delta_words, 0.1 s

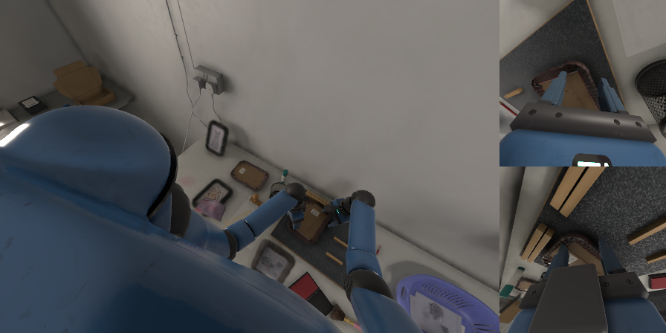R 363 852 322, -22 97 8, 24 13 -96, 59. L 198 849 308, 13 98 -11, -24 14 96, 59. Base. Camera 1746, 0 81 58, 100 0 0

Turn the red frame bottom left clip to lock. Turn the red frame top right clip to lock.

R down 2 tipaway 0 L down 5 tipaway 0 B500500500
